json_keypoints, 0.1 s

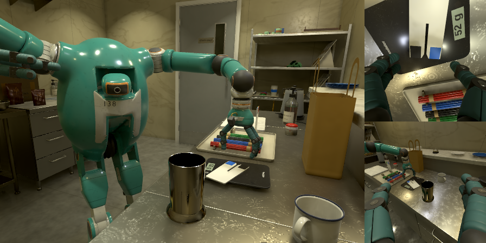R 505 -297 351, 39 91 -15, 92 -39 -1, 126, tips 0 -75 146, 12 74 147, -12 74 147. L 544 256 79, 0 1 -100, -97 -22 0, 94, tips 0 56 145, 12 -55 146, -12 -55 147. Base. Camera 1012 -350 350, -77 59 -23, 61 80 1
{"right": {"points": [459.1, -406.4, 369.7, 438.2, -268.6, 351.8, 572.6, -325.8, 350.7], "thumb": [0.0, -74.9, 145.6], "index": [11.5, 73.7, 146.7], "middle": [-11.5, 73.7, 146.7]}, "left": {"points": [543.7, 254.4, 199.1, 488.2, 242.9, 78.9, 599.4, 268.6, 79.3], "thumb": [0.0, 56.1, 145.2], "index": [11.5, -55.2, 146.5], "middle": [-11.5, -55.1, 146.6]}, "base": [0.0, 0.0, 0.000]}

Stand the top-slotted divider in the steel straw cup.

{"right": {"points": [459.4, -406.3, 369.5, 438.5, -268.5, 351.6, 572.9, -325.7, 350.5], "index": [11.5, 73.6, 146.8], "middle": [-11.5, 73.6, 146.8]}, "left": {"points": [544.8, 251.6, 187.1, 491.8, 240.5, 67.2, 596.7, 263.8, 66.9], "thumb": [0.0, 52.1, 145.2], "index": [11.5, -51.7, 146.5], "middle": [-11.5, -51.6, 146.6]}, "base": [0.0, 0.1, 0.000]}
